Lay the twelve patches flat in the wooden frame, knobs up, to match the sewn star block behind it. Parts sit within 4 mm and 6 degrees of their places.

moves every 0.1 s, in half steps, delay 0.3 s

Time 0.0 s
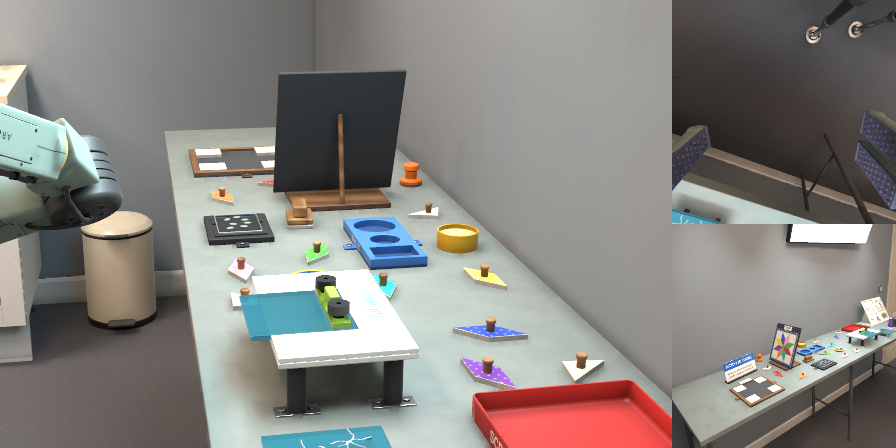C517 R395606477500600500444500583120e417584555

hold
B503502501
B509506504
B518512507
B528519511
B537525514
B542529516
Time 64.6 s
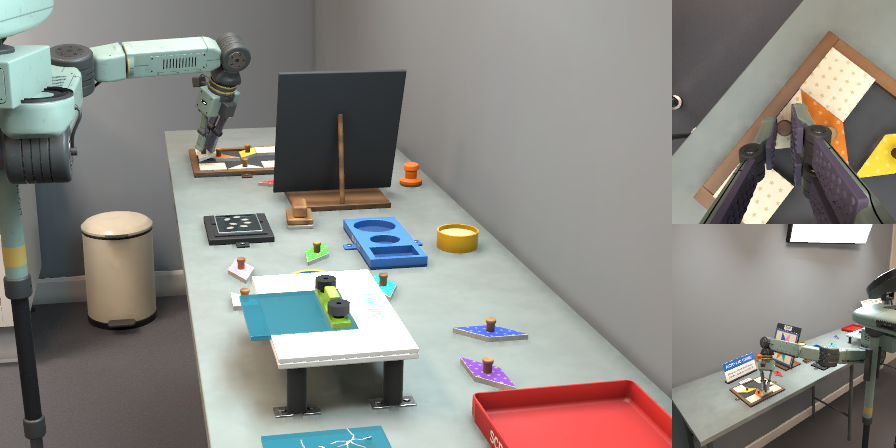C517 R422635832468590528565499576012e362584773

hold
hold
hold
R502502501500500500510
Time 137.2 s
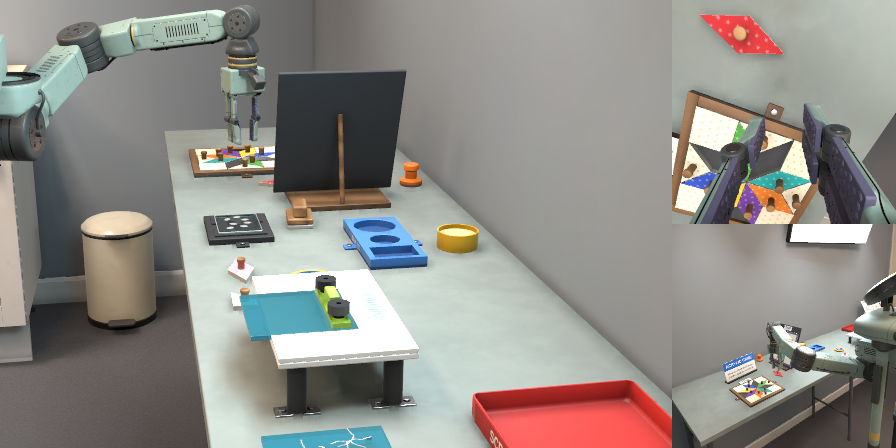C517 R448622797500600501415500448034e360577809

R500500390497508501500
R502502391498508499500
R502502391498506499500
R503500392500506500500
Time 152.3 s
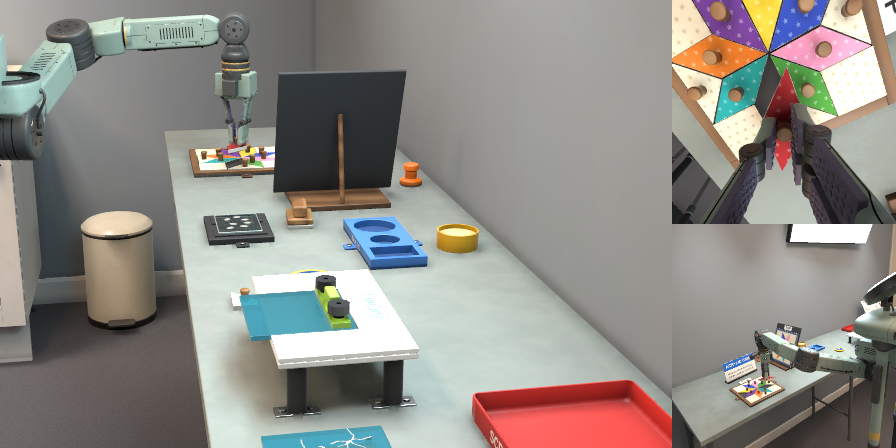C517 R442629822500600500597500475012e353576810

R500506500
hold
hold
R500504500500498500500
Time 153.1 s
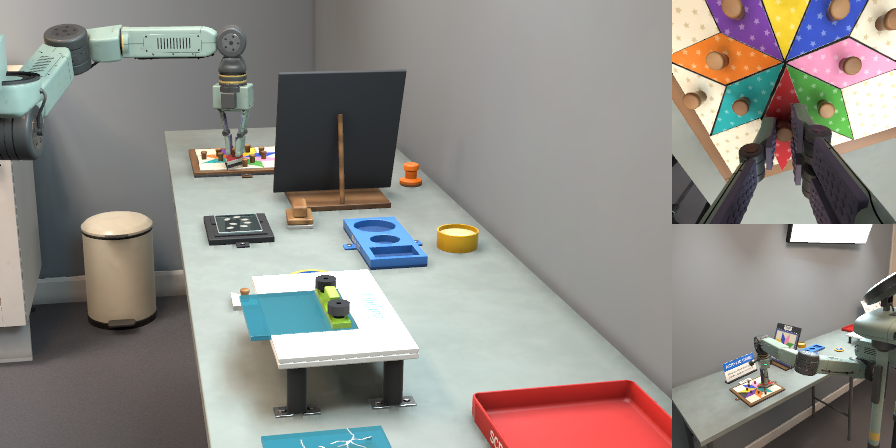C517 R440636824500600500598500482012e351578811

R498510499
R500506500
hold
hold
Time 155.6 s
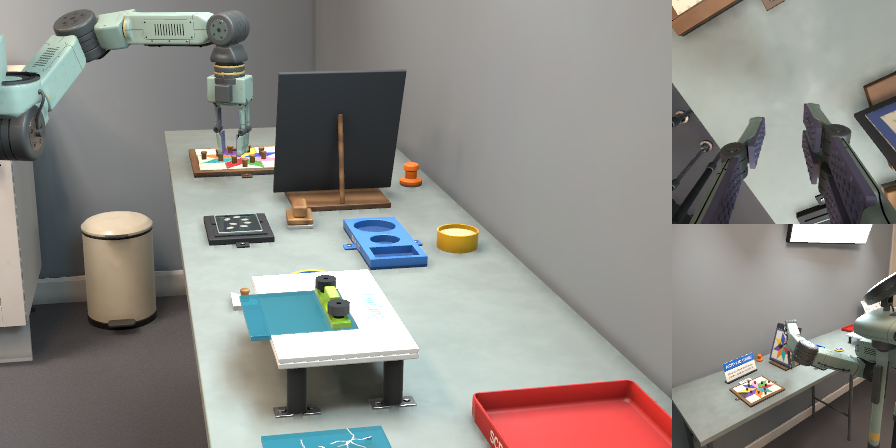C517 R444623772500600501596500472034e361571807

R510500390498506499500e574504467
R509500387497508501500e582520465
R511500385497508501500e582510455
R512500386500506500500e574492445
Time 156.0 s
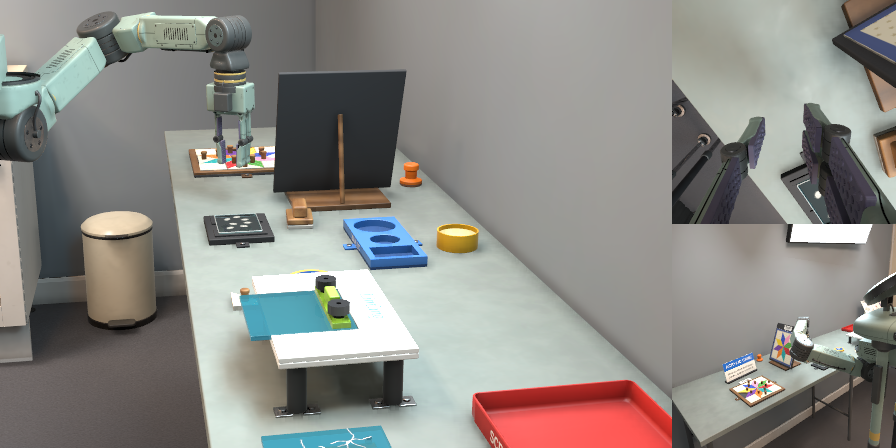C517 R447623748500600501595500467034e375570802

R512500386500506500500e572486437
R512500391498506499500e569494435
R513500389498508499500e577518433
R512500391498508499500e574522427
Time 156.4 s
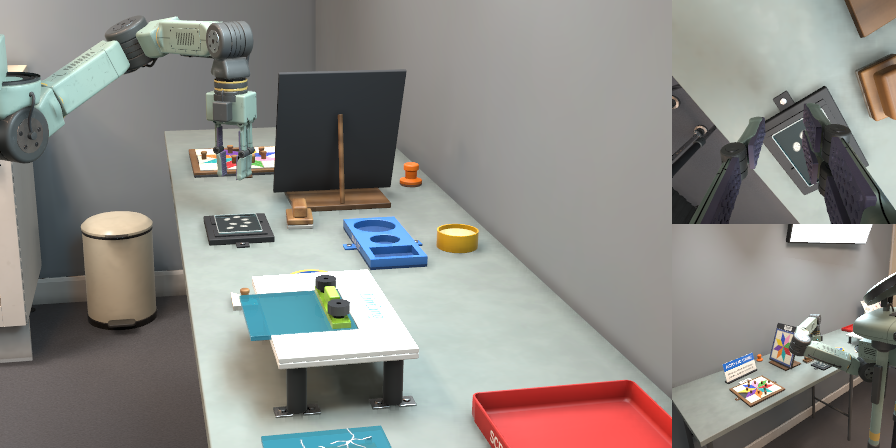C517 R449623723500600500593500462034e393571792

R513502384498506499500e566508417
R512500386500506500500e556496410
R514500387500508500500e551494404
R514500387498508499500e543498404
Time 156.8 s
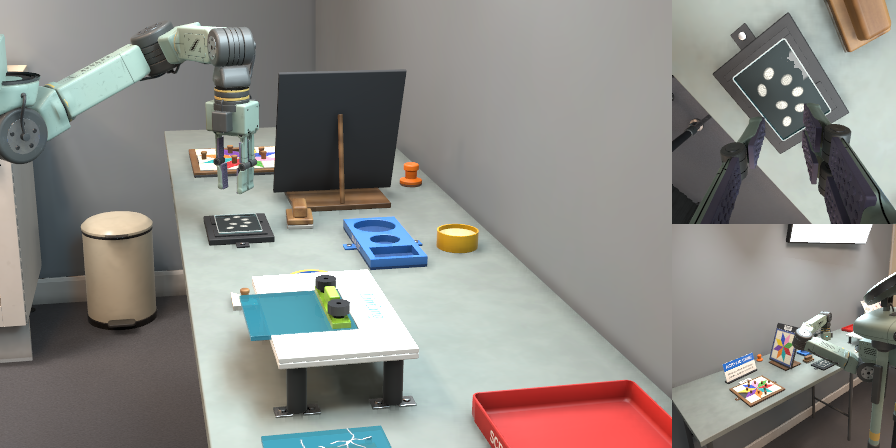C517 R452623699500600500590500457034e409573778

R513500389498506499500e537502403
R514500390498506499500
R514500390499506497500
R514500390499508497500
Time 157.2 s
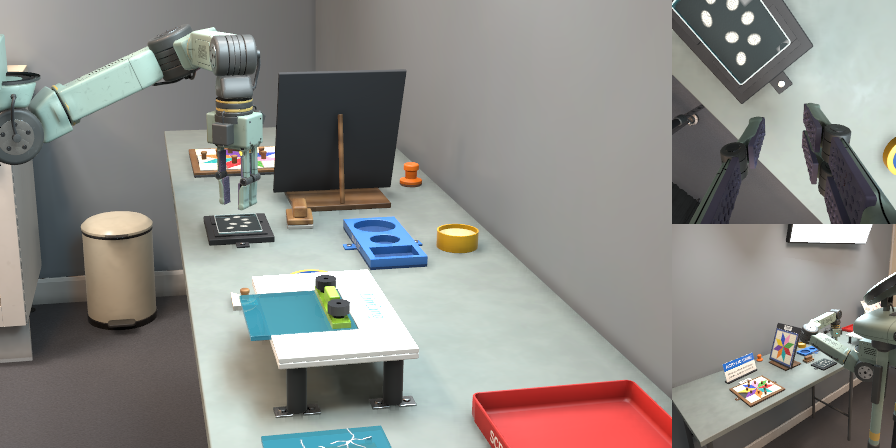C517 R455623675499600500588501453034e420572757

R516498388498508499500
R516500388498506499500
R515502386498506499500
R516506388498508499500
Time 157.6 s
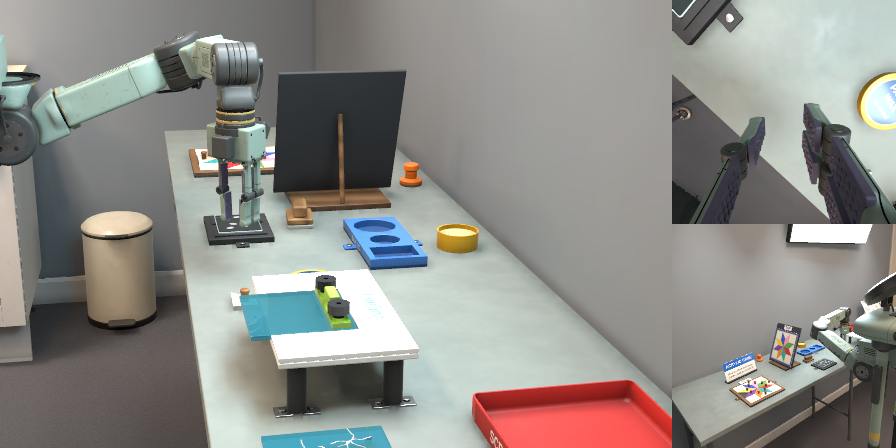C517 R458623650500600501586501448034e426573734

R515516400499508497500
R514528416499506497500
R511532440
R508534469498502499500
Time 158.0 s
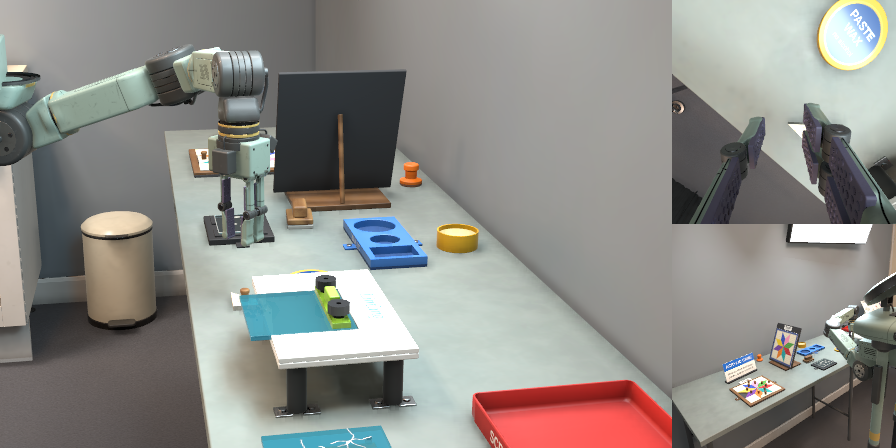C517 R461623626499600501583501444034e426576708

R507526490
R504512498498502499500
hold
hold
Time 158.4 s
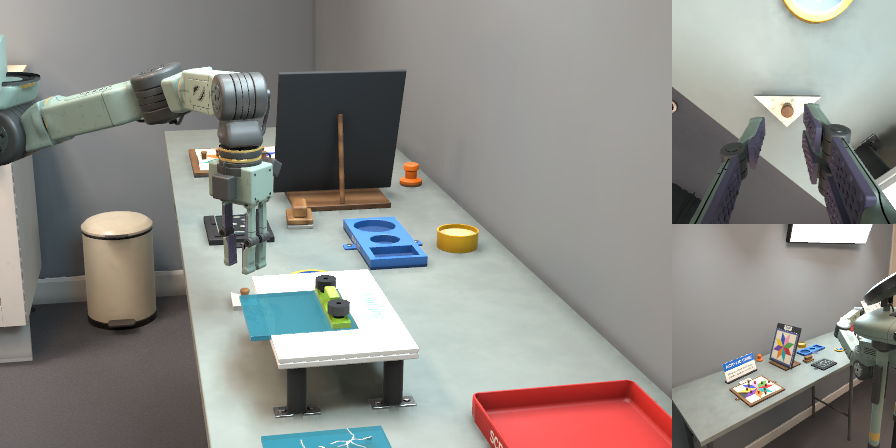C517 R463630613500600501581501442034e422581692

hold
R502524501
R501548503
R501550503500498500500
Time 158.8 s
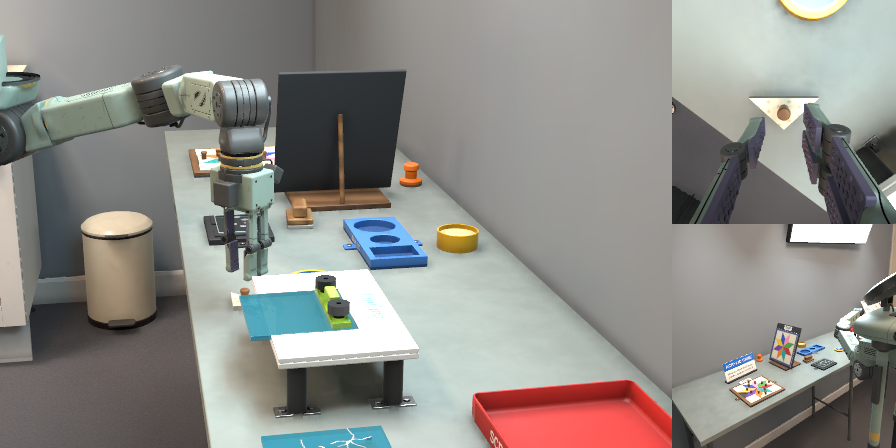C517 R464631613500600500581500441034e423582692

R502536501500498500466
R500520500
R500508500
hold
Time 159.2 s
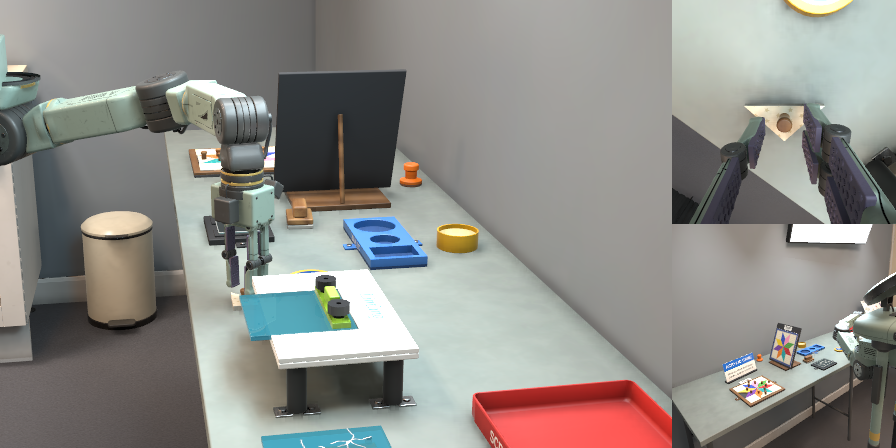C517 R464639613500600500581500441034e424585694

hold
R500500500
hold
hold
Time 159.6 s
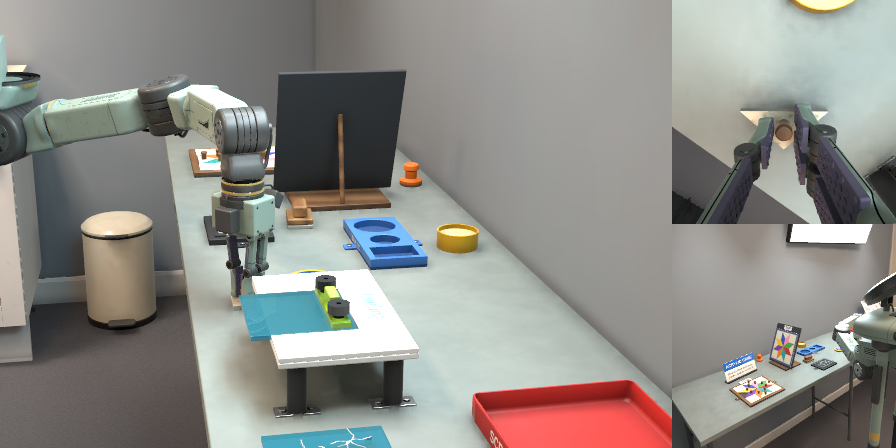C517 R464641613500600500581500442014e425586694

hold
R498472506
R497444515
R493426541500498500500
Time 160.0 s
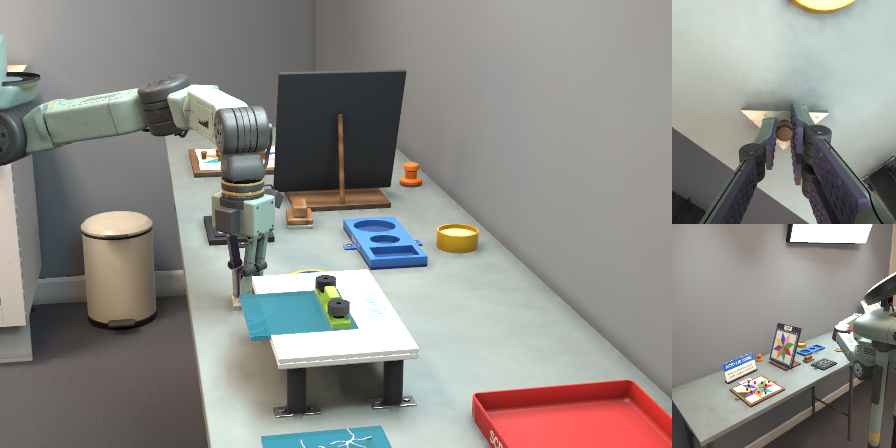C517 R464641613500600500581500442012e425586694

R488430566500494500500
R488446592500492500500
R486466606499490502500
R484486609501490503500
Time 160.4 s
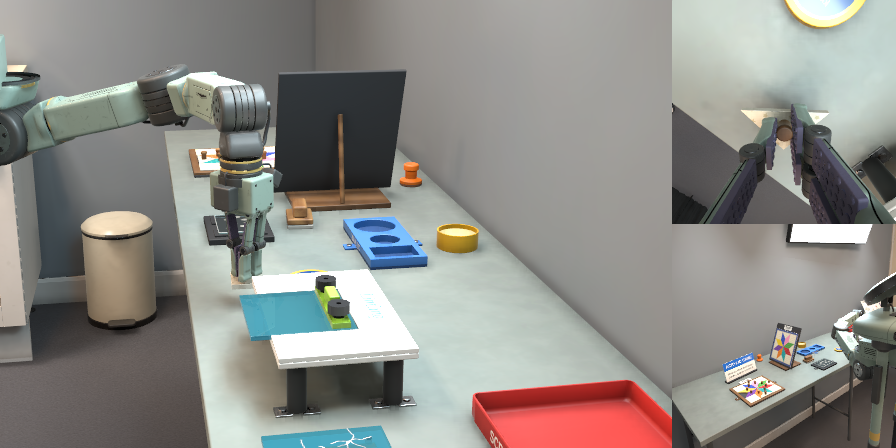C517 R463631617500600500582500442012e425581698

R483496613502490504500
R484498616502490501500
R485500614501490503500
R486502613501490503500e485510607
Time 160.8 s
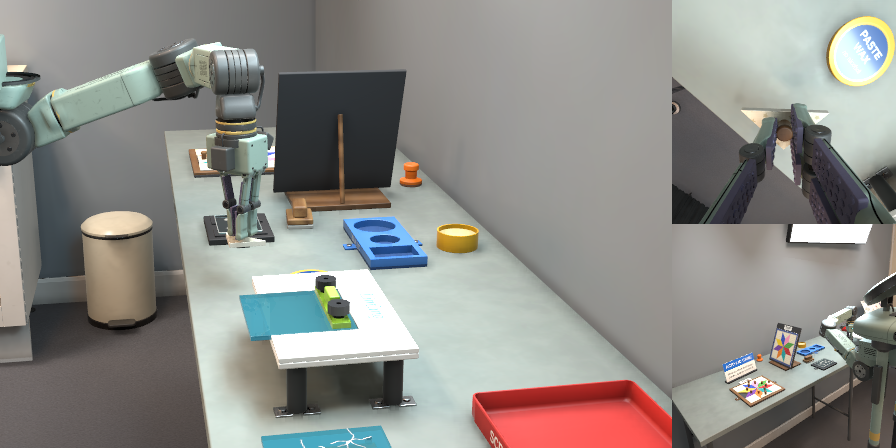C517 R460623638501600499585499448012e427573722

R485502614502488501500e482520605
R488500614502488501500
R488500614501490503500
R488500617501490503500
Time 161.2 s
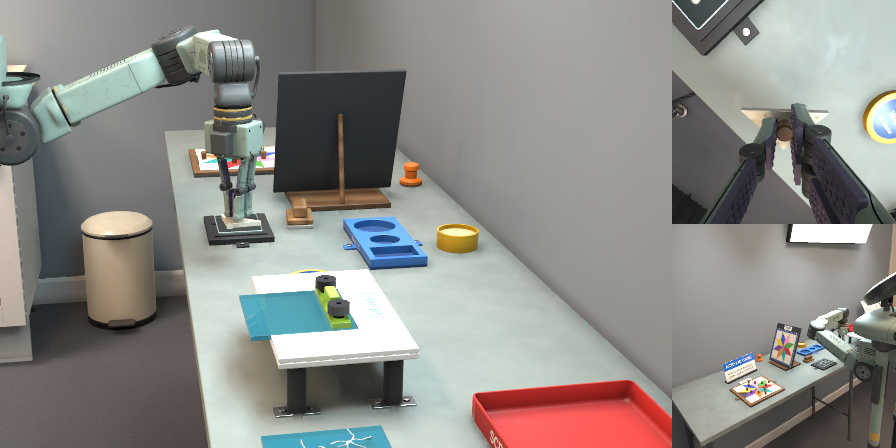C517 R456623662501600499589499454012e423572747

R488502617502490501500
R488502614502488501500e445510588
R487500611502488501500e444514583
R489500615502490501500
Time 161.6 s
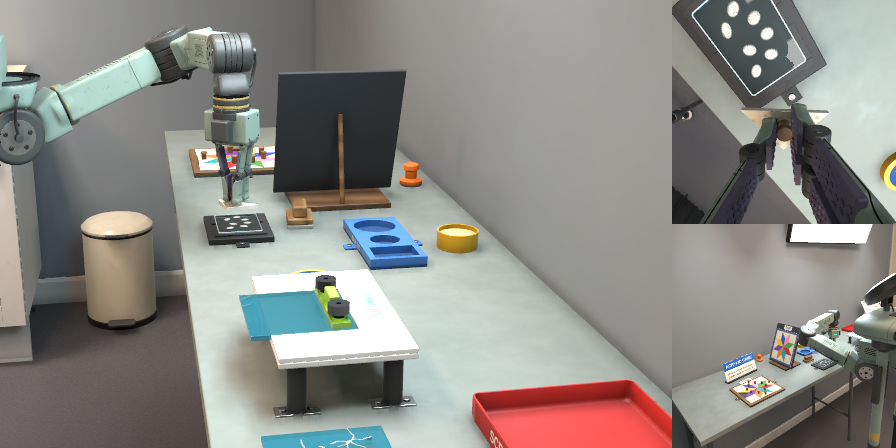C517 R453623686501600499592499462012e415573768

R491500613500490500500
R492500612500490500500e425500563
R491500616502488501500e422498557
R491500613502488501500
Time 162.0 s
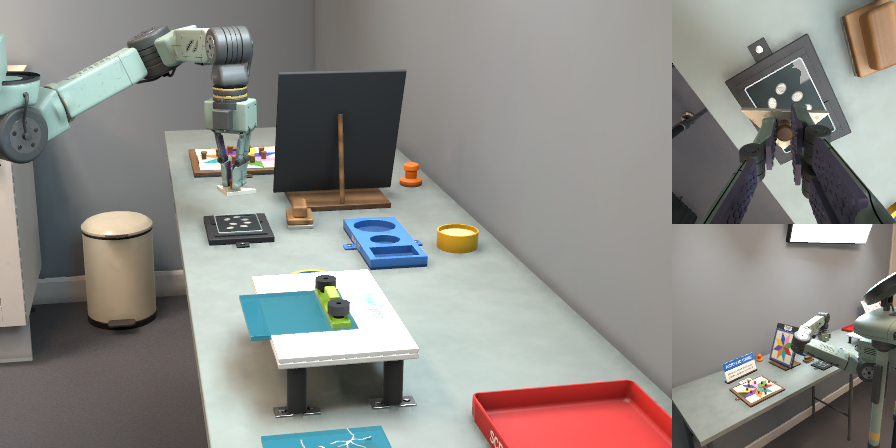C517 R450623711501600500595499469012e402575787

R490500610502490501500
R491500613502490501500
R492500612500488500500
R493500613500488500500
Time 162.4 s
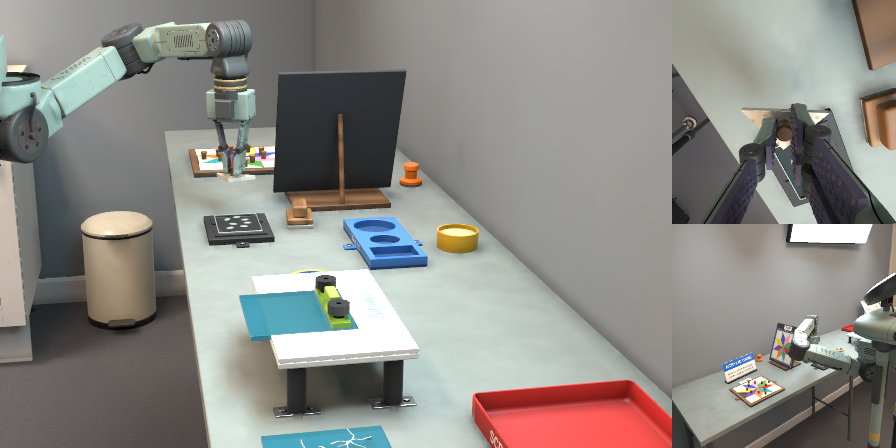C517 R448623735501600500597499478012e385576799

R492500614502488501500
R492500612502490501500e450518522
R493500613500490500500
R493502613500488500500e455500511
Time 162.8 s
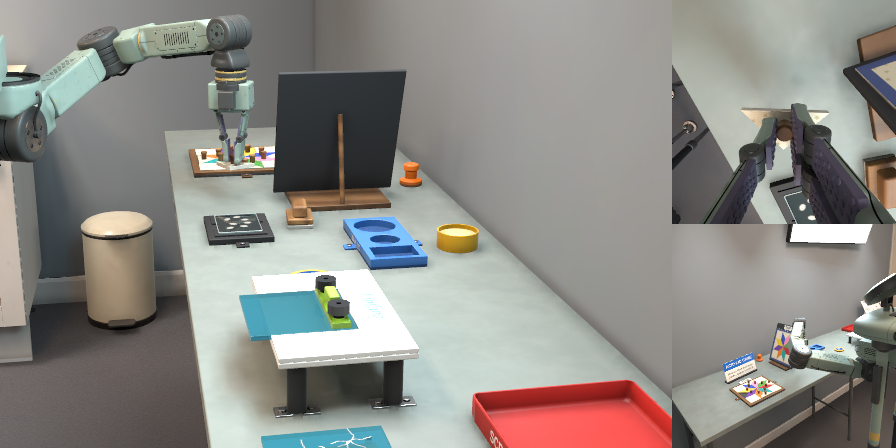C517 R446623760501600499599499486012e370579807

R493500613503488499500e458490506
R493498613503488499500
R492500612503488499500
R493502613502488501500
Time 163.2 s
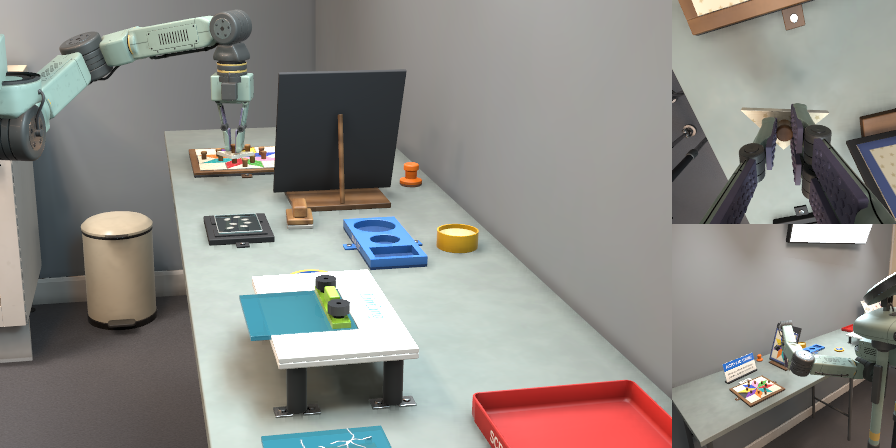C517 R444623784500600499600500494012e360582811

R493500613500488500500
R493500613501490498500
R493500613503490499500
R494502611503488499500
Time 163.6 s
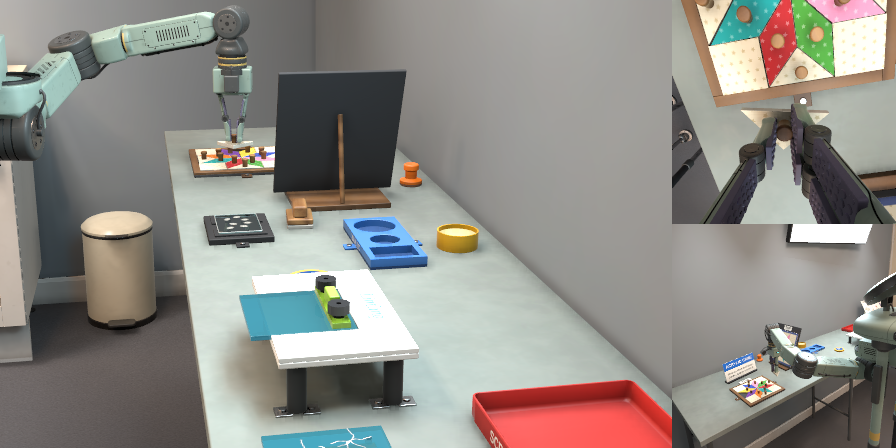C517 R442623809500600500600500503012e354582812

R495504609503488499500
R495514609503488499500
R496524605503488499500
R497538584503490499500
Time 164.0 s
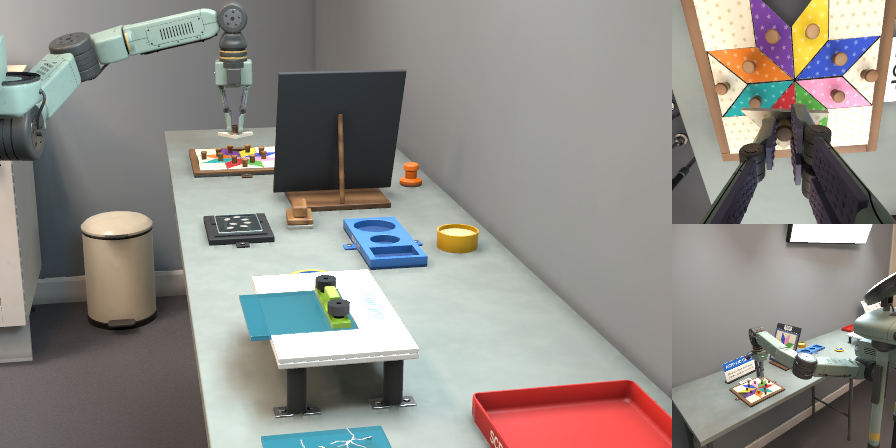C517 R440623833500600499599500511012e355583812

R498546561503494499500
R501546534
R503536514
R503520502
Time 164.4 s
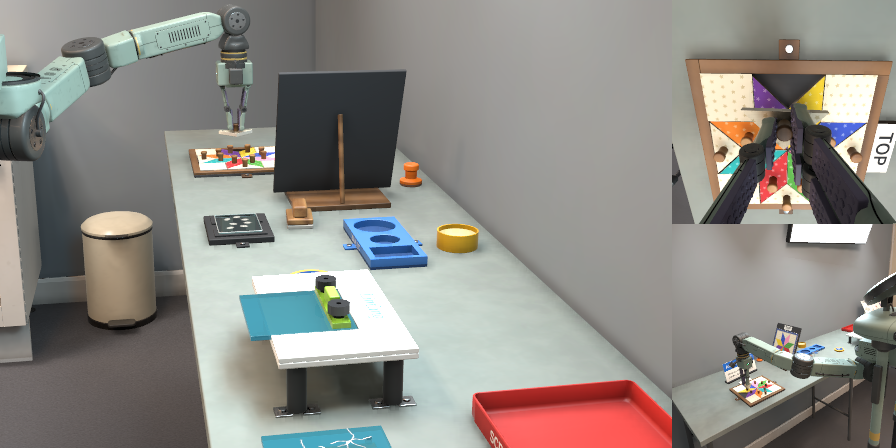C517 R438628855500600499598500520012e361586812

R501506498500498500500
hold
hold
R500504500
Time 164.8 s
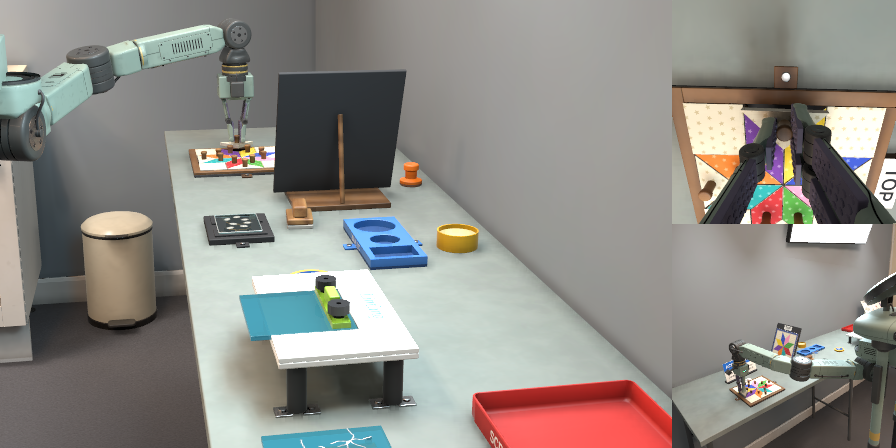C517 R438636860500600500598500521012e363589812

R500508500
R500514500
R500514500
R500514500
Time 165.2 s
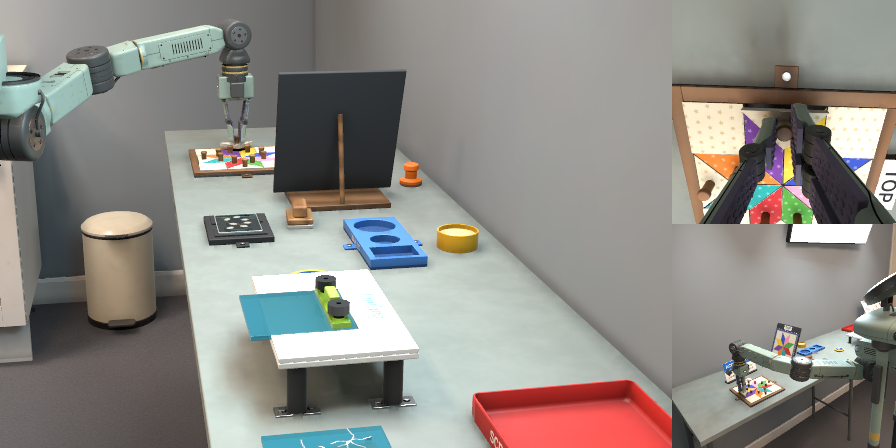C517 R438636860500600500598500522012e363589812

R500510500
R500506500
hold
hold
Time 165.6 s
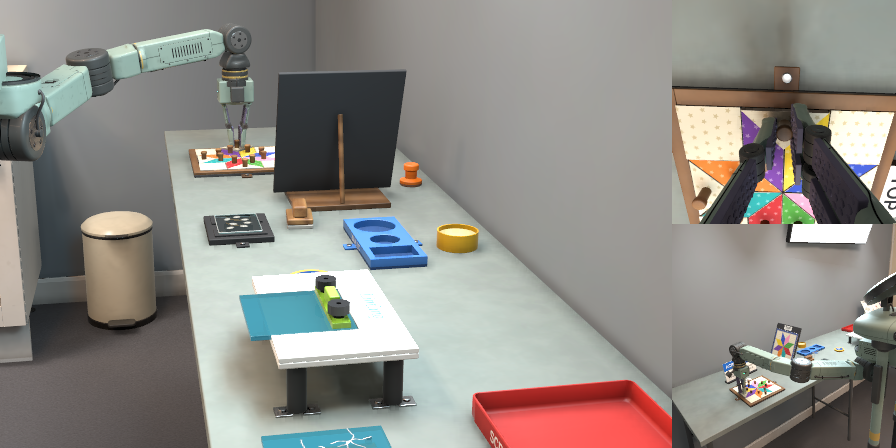C517 R438639860500600500598500522012e362591813

R500502500500498500510
hold
R500500500500500500500
hold
hold
